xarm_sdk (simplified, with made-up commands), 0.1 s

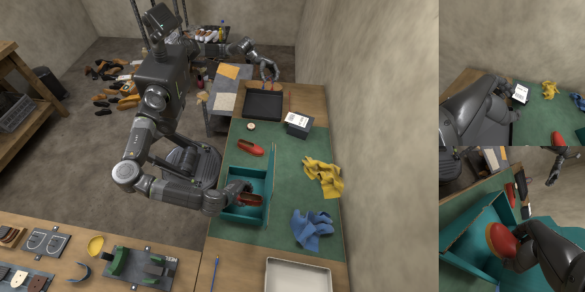R 466 -476 130, 57 1 -82, -1 100 1, 41, tips 15 15 124, 21 73 125, 4 70 125, -13 67 121, -27 68 110. L 519 139 251, 27 -75 -61, -94 -34 0, 39, tips 15 -20 124, 21 -74 125, 4 -74 126, -12 -75 122, -27 -77 109. Base. Camera 479 -822 981, -16 56 -81, 98 19 -5
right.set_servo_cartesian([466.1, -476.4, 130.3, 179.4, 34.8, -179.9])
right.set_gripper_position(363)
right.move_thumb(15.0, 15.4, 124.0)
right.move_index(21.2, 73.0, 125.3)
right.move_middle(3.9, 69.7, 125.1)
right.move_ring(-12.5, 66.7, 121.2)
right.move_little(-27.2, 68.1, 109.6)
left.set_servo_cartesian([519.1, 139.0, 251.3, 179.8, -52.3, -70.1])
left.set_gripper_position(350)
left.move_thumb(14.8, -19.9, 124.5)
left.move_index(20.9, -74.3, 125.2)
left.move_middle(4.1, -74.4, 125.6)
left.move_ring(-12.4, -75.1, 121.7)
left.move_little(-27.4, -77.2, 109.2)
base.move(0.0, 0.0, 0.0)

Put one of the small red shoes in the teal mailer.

right.set_servo_cartesian([466.3, -477.1, 108.1, 179.4, 34.8, -178.9])
right.set_gripper_position(234)
right.move_thumb(15.6, 32.4, 121.0)
right.move_index(21.0, 64.0, 123.4)
right.move_middle(4.1, 63.5, 123.3)
right.move_ring(-12.5, 65.0, 120.6)
right.move_little(-27.1, 67.9, 109.6)
left.set_gripper_position(353)
left.move_thumb(14.7, -19.5, 124.5)
left.move_index(20.9, -74.3, 125.6)
left.move_middle(4.1, -74.6, 125.6)
left.move_ring(-12.5, -74.9, 121.7)
left.move_little(-27.4, -77.0, 109.2)
base.move(-0.1, 0.1, 0.0)
